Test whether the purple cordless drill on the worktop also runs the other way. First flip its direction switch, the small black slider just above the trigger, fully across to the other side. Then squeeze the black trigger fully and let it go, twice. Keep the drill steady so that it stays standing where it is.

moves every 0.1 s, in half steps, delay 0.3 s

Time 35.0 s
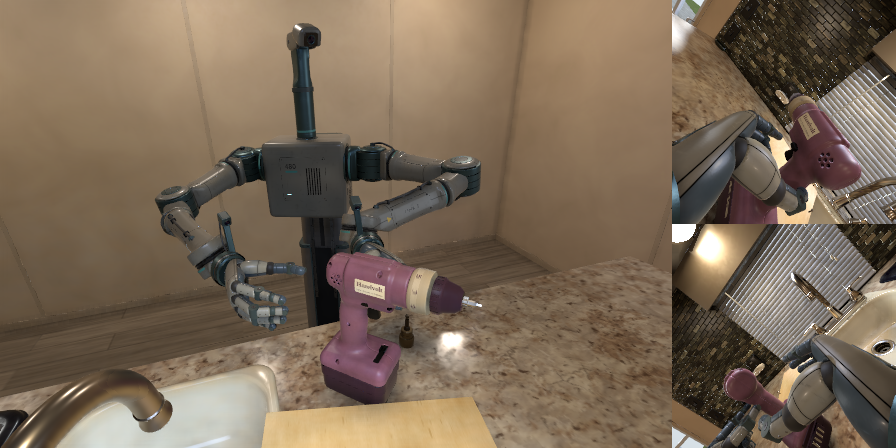C522 R477573371598500481481499402081t515500622i521595622m504596623r488596619l472595602e389574476 L509578366453509412412489546047t515496622i516404621m506464587r491469578l482468570e577562470

L496502498i500504501
L495500504500502500500t500494500i500507501m500500499l501500500
L494498505t500501500i500501500m500499500
L495500504t500498500i499503501
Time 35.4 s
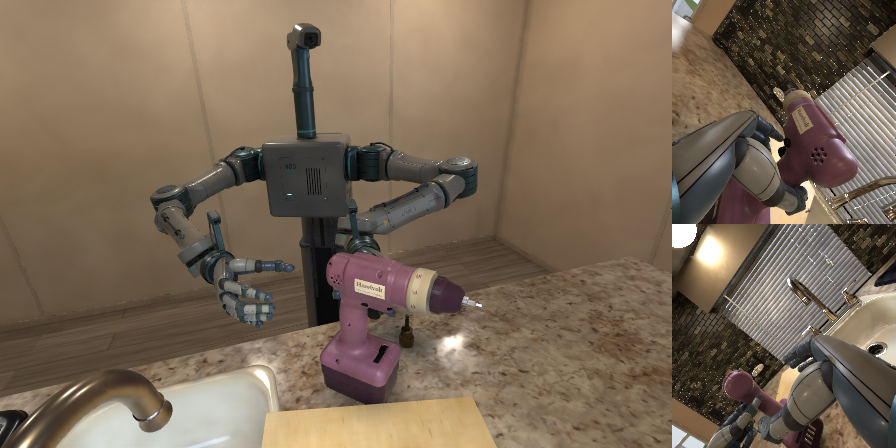C522 R473573372598500481481499402083t515498622i521596621m504596623r488596619l472596601e385574478 L507578363453509412412489546044t515495622i516408622m506464587r491469578l482468570e574562467

Li500501500m500500501
L498500501i500498500
Lt500491499i500511501m500501499r500501498l501500500
Lt501478497i501526500m500502496r501501496l501501497
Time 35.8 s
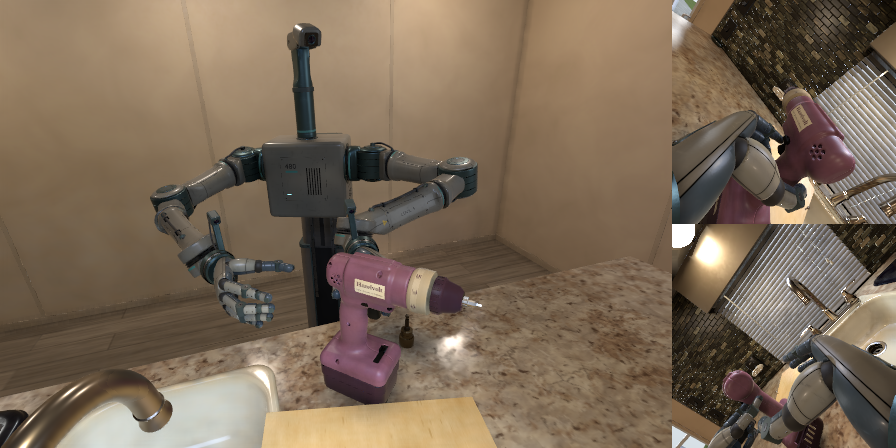C522 R473573372598500481481500402083t515498622i521596621m504596623r488596619l472596601e385574478 L506578364452509413412489547040t515492622i516411622m506464586r491469578l482468570e574562467

R500500500 Lt503463490i503543494l502501496
Lt504458485i505547489m500502496r500501496
Lt504459485i505542489m500502496r500501496l502500496
Lt505455481i506545487m500502496r500501496l501501496
